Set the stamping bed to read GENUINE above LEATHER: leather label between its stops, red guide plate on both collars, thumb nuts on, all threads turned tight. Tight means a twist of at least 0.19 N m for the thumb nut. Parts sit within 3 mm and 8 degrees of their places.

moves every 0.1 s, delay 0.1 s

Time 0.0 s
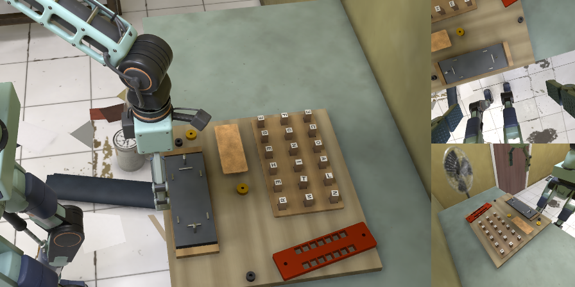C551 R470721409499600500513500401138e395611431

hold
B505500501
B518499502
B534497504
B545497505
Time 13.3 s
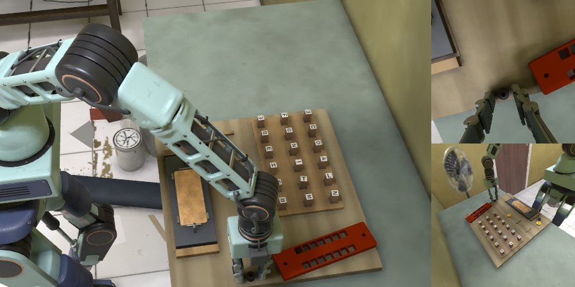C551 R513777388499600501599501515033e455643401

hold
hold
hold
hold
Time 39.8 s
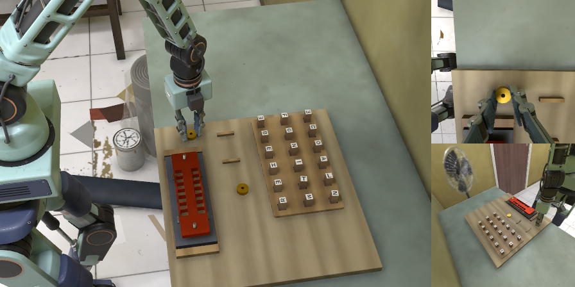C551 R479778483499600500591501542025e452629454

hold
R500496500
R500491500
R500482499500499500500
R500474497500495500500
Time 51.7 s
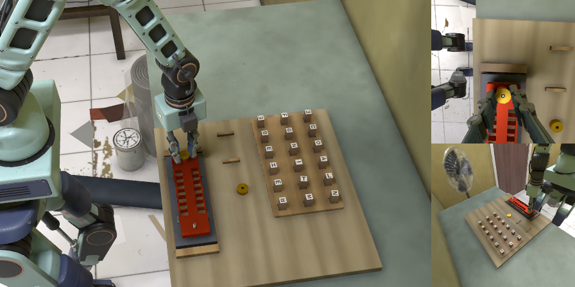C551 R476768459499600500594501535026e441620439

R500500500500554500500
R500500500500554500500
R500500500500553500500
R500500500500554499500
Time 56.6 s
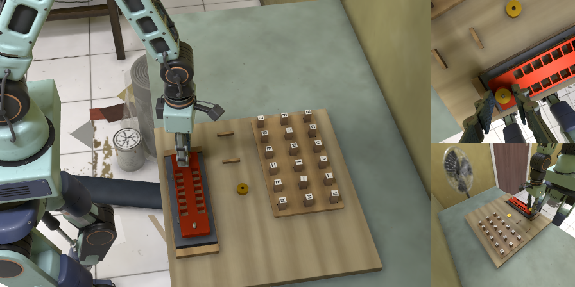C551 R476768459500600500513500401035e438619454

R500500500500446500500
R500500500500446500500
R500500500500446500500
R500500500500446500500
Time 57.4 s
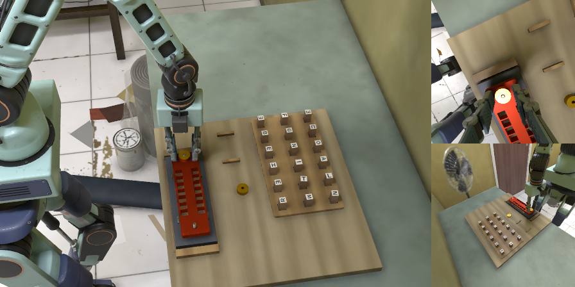C551 R476768459500600500599500512035e441620441

R500500500500447500500
R500500500500445500500
R500500499500447500500
R499501500500446500500
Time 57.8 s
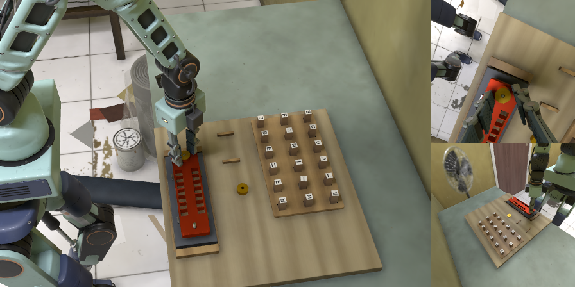C551 R476768459499600500559500581035e442621435

R499501500500447500500
R500500500500448500500
R500500500500451500465
R500500500500463500500
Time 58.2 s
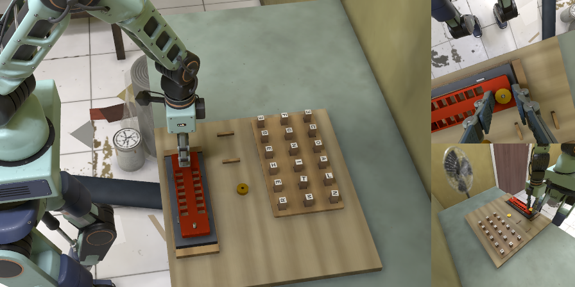C551 R476768459499600500474500597033e445624425

R500500500500479500500
R500500500500497500500
R500500500500513500500
R500500500500531500500
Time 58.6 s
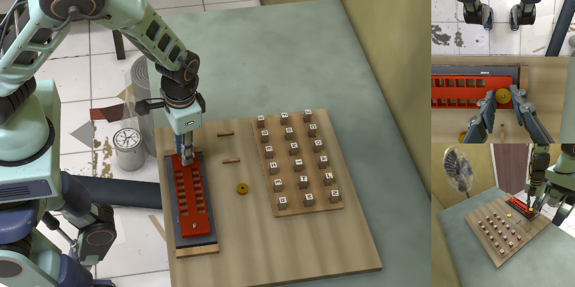C551 R476768459499600500461500592026e445624424

R500500500500545500500
R500500500500552500500
R500500500500553500500
R500500500500554500500
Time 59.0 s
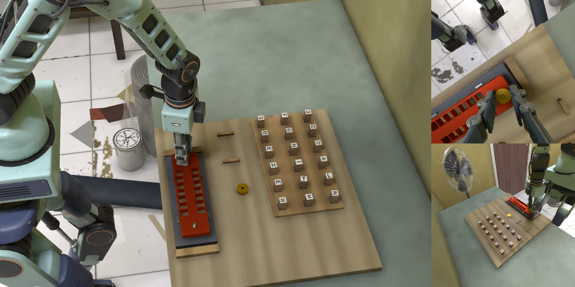C551 R476768459499600500537500593026e443622432

R500500500500555500500
R500500500500554500500
R500500500500554500500
R500500500500553500500
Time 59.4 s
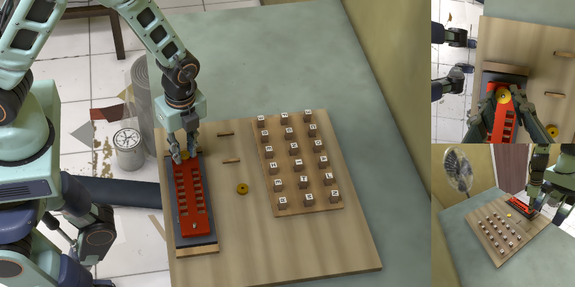C551 R476768459499600500590501545026e442620437

R500500500500553500500
R500500500500554500500
R500500500500555500500
R500500500500554500500
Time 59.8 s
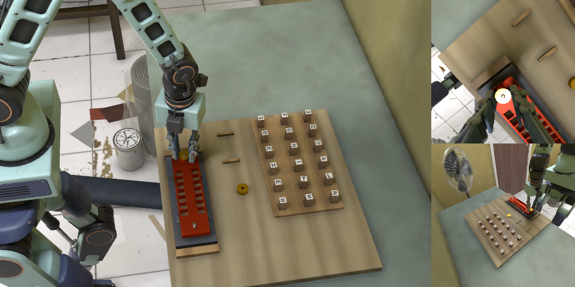C551 R476768459499600500593501464026e441620444

R500500500500553500500
R500500500500554500500
R500500500500553500500
R500500500500554500500
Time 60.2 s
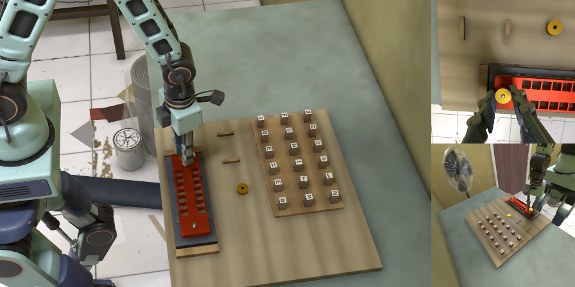C551 R476769459499600500527500404026e439619452

R500500500500554500500
R500500500500554500500
R500500500500553500500
R500500500500554500500
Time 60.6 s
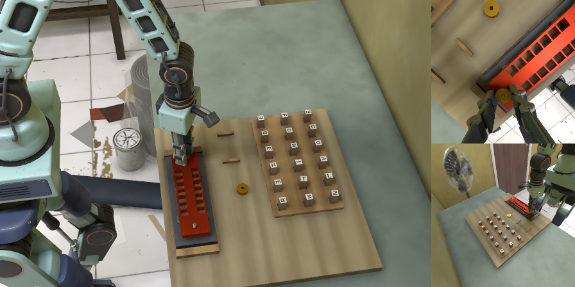C551 R476769459499600500448500414026e437620459

R500500500500554500500
R500500500500554500500
R500500500500553500500e495505521
R500500500500555500500
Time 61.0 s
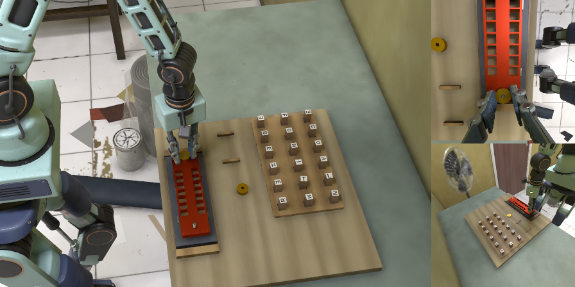C551 R476769459499600500402499480026e436621467

R500500500500554500500
R500500500500553500500
R500500500500553500500
R500500500500554500500
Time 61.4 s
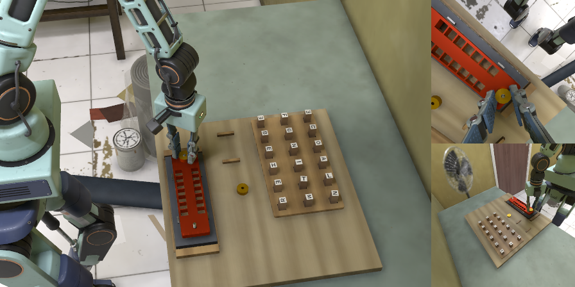C551 R476769459499600500419499559026e434624476

R500500500500553500500
R500500500500553500500
R500500500500550500510
R500500500500536500509
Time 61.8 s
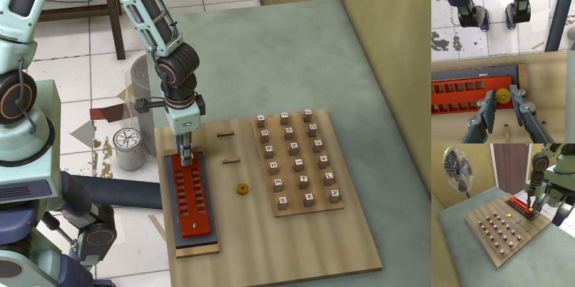C551 R476769459499600500477500597026e432626482

R500500500500521500500
R500500500500509500500
hold
hold
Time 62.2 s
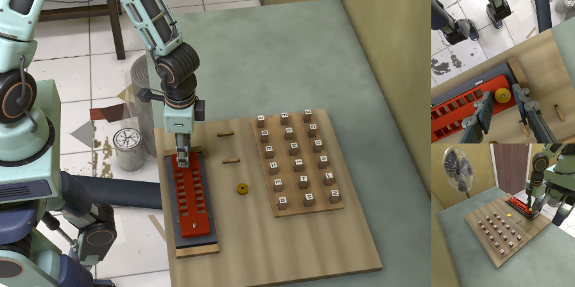C551 R476769459500600500506500600036e431628486

R500501500500500500500
hold
hold
hold
R499499500500493500500
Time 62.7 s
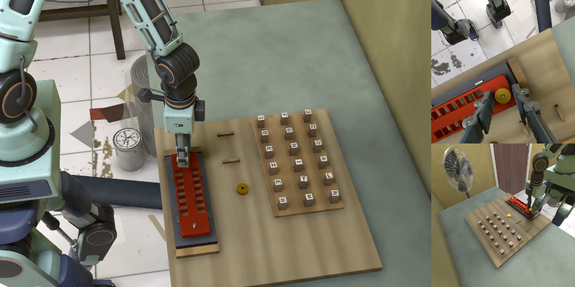C551 R476769459500600500506500600036e431629486

R499500500500484500500
R500500499500469500500
R501500500500455500500
R501499500500448500500
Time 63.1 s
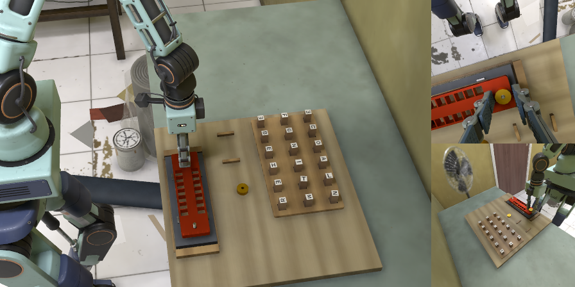C551 R476769459500600500480500598036e432627483

R500500500500447500500
R500500500500445500500
R500500500500445500500
R500500500500446500500
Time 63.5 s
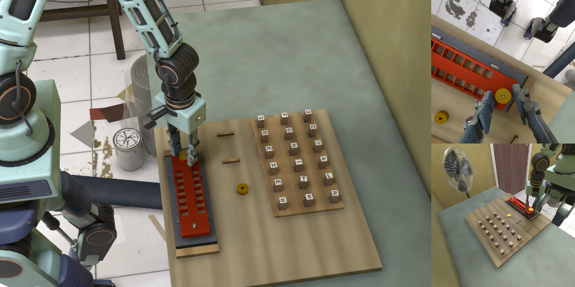C551 R476769459499600500410500544036e435623472

R500500500500447500500
R500500500500448500500
R500500500500446500500
R500500500500446500500
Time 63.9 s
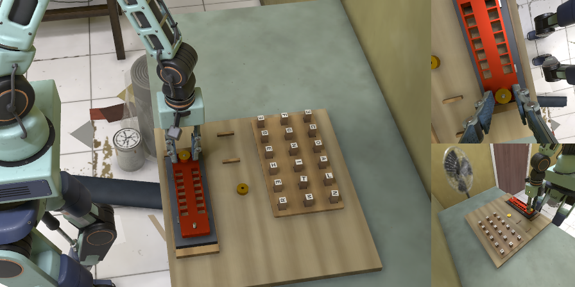C551 R476769459500600500406500465036e436621465

R500500500500446500500
R500499500500447500500
R499499500500447500500
R499500500500447500500
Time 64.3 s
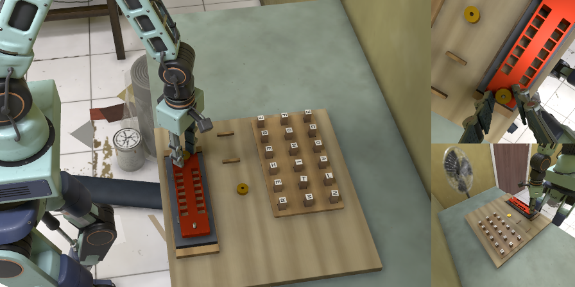C551 R476769459500600500463500407036e438620457

R500501500500446500500
R501500500500446500500
R501500500500447500500
R500500500499446500500
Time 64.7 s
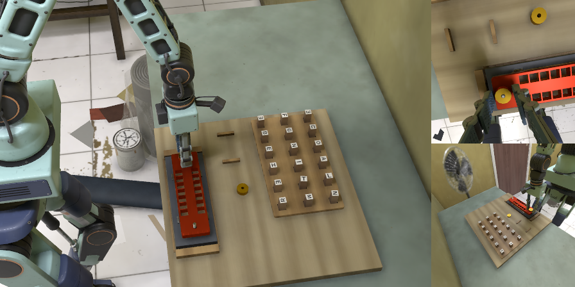C551 R476769459500600500534500406036e439619452

R500500500499447500500
R500500500500447500500
R500500500500447500500
R499500500500446501500
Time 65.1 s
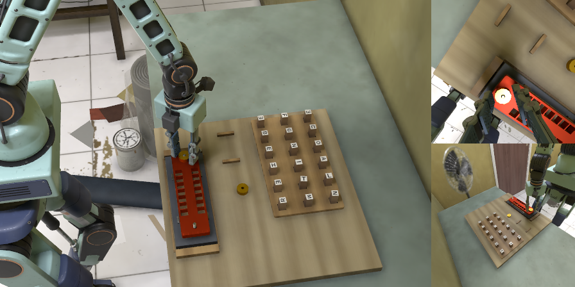C551 R476769459500600500595500470036e441620444

R499500500500446501500
R500500499500447500500
R500500500500445500500
R500500500500447500500e503503486
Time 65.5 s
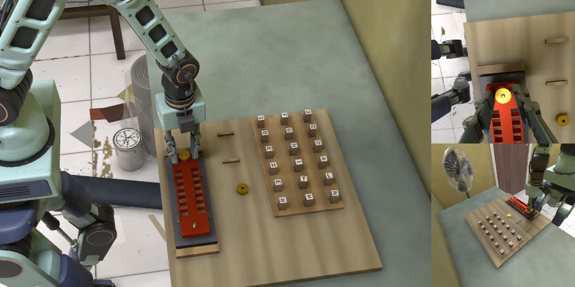C551 R476769459499600500591501542036e442620438

R500500500500447500500
R499500500500446500500
R500500500500446500500
R500500500500448500500
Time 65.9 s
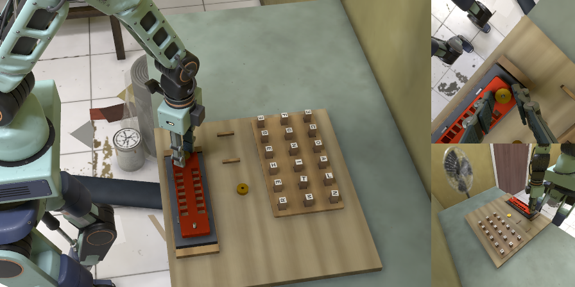C551 R476768459499600500522500598036e444622429

R501501500500450500464
R500501500500463501500
R500500500501480501500
R500500500500498500500
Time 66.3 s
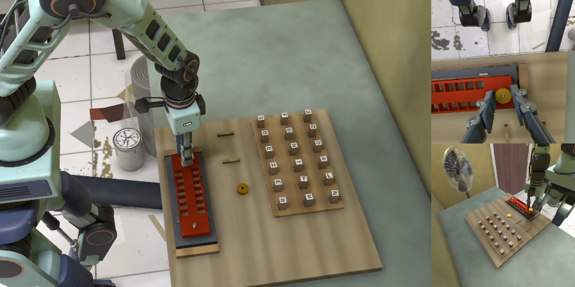C551 R476769459499600500459500591027e445625423

R500500500500513500500
R500500500500530500500
R500500500500545500500
R500500500500553500500
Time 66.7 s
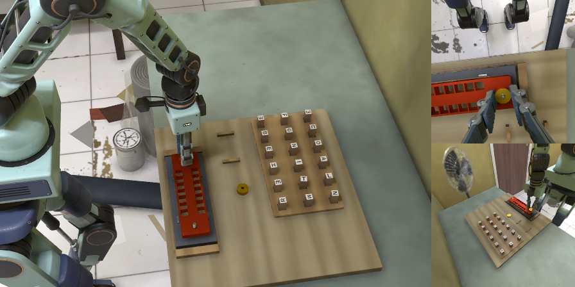C551 R476769459499600500487500599026e445623427

R500500500500554500500
R499500500500554500500
R500500500500554500500
R500500500500554500500
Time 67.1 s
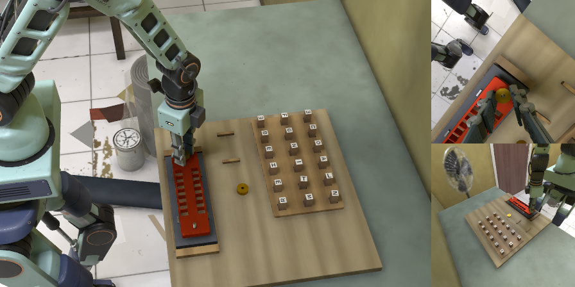C551 R476769459499600500555500583026e443622433

R500500500500554500500
R500500500500555500500
R500500500500554500500
R500500500499553500500
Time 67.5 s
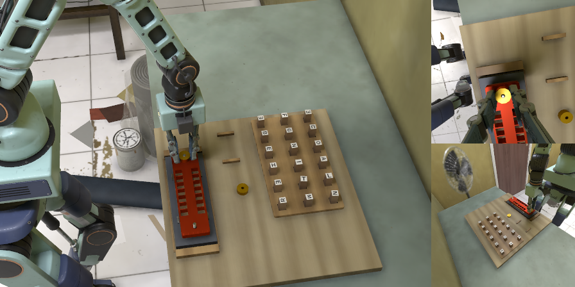C551 R476769459499600501599501515026e442620440

R500500500499554500500
R500500500500554500500
R500500500500554500500
R500500500500554500500
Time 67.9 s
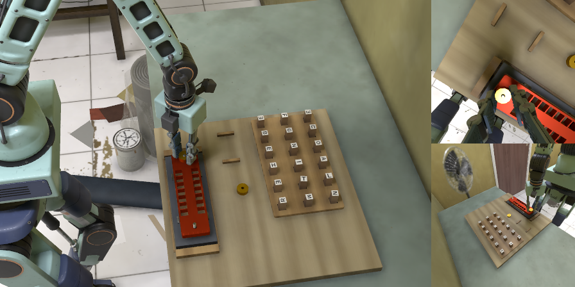C551 R476769459499600500579501438026e440620447

R500500500500553500500
R500500500500554500500
R500500500500553500500e496501520
R500500500500554500500
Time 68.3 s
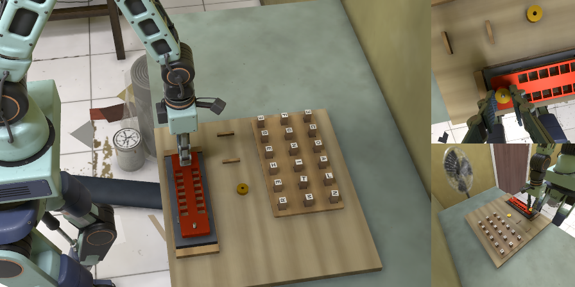C551 R476769459499600500508500400026e439620454

R500500500500553500500
R500500500500553500500
R500500500500554500500
R500500500500553500500
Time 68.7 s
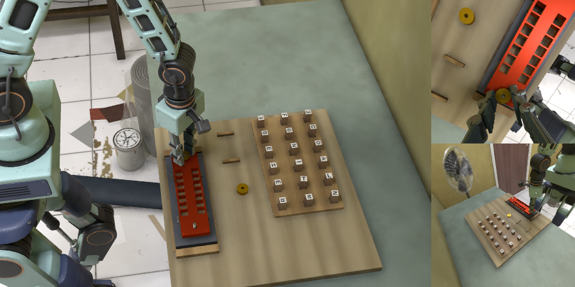C551 R476769459499600500425499434026e437621464

R500500500500554500500
R500500500500553500500
R500500500500554500500
R500500500500555500500
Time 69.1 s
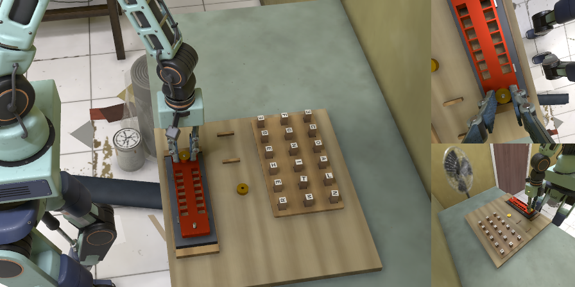C551 R476769459499600500400499499026e435622470

R500500500500554500500
R500500500500553500500
R500500500500549500500
R500500500500536500500
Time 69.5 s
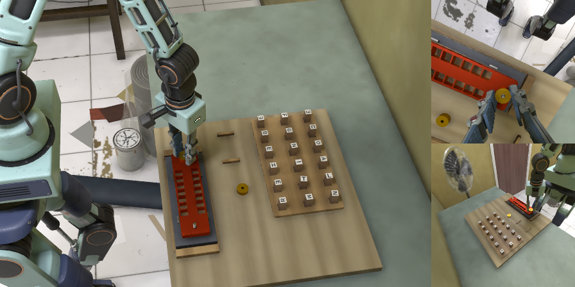C551 R476769459499600500431500573026e434625478

R500500500500521500500
R500500500500510500500
hold
hold
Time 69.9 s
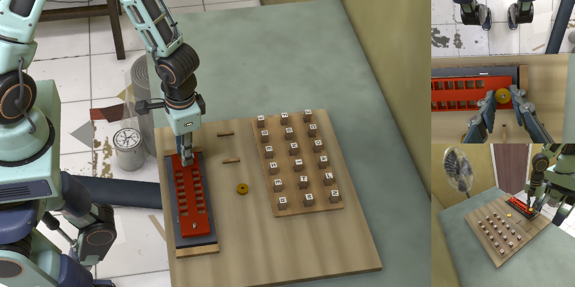C551 R476769459500600500464500593026e433626482

R500500500500499500510
R500500500500499500509
hold
hold
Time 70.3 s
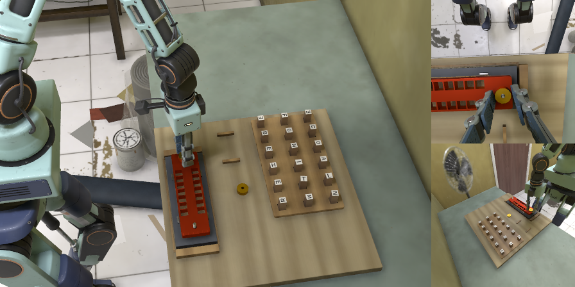C551 R476769459500600500464500593035e433626482

R500500500500499500500
R500500500500494500500
R500500500500486500500
R500500500500470500500
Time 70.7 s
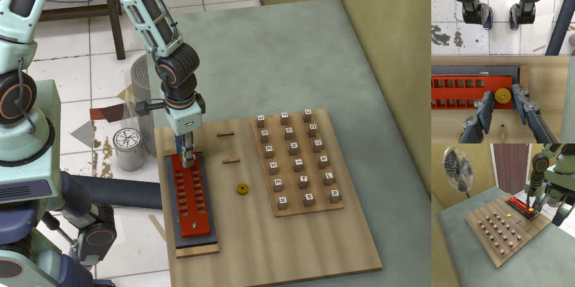C551 R476769459500600500454500589035e433626481

R499499500500456501500
R500499499500450500500
R500500500500448500500
R500500500500448500500
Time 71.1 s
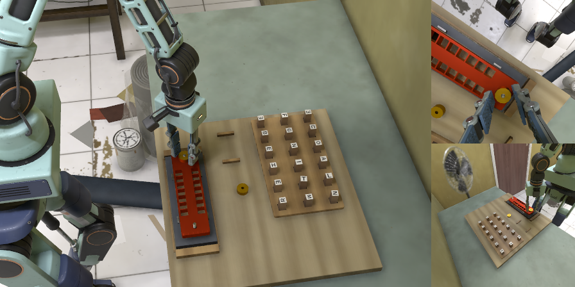C551 R476769459499600500411500545035e434624475

R500500500500448500500
R500500499500448500500
R500500500500448500500
R500500500500449500500
